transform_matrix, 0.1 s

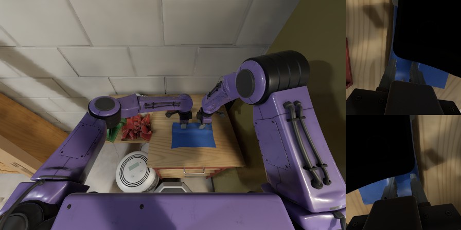R 503 -179 898, 0 5 -100, 100 1 0, 30. L 503 -68 899, 0 -5 -100, -100 0 0, 31. Base. Head 0 54. Camera 123 0 1531, 58 0 -81, 0 -100 0
right matrix: -0.007 1.000 0.001 0.503 0.999 0.007 0.047 -0.179 0.047 0.001 -0.999 0.898; gripper: 0.030
left matrix: -0.004 -1.000 0.004 0.503 -0.999 0.003 -0.053 -0.068 0.053 -0.004 -0.999 0.899; gripper: 0.031
base: 0.000 0.000 0.000
head: -0.001 0.949

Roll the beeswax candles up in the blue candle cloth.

right matrix: -0.007 1.000 -0.008 0.510 0.999 0.007 0.047 -0.179 0.047 -0.008 -0.999 0.898; gripper: 0.009
left matrix: -0.005 -1.000 0.003 0.510 -0.999 0.004 -0.052 -0.068 0.052 -0.003 -0.999 0.900; gripper: 0.007
head: -0.001 0.946
